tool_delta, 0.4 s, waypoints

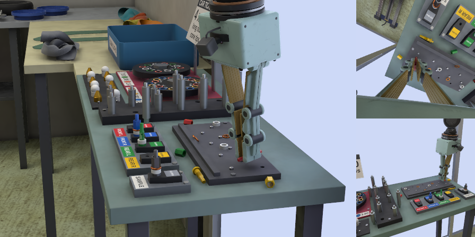R 122 358 990, 11 99 7, -53 0 85, 7. Camera 1208, 0 29 96, 100 0 0

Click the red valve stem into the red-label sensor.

R512547455501486446493
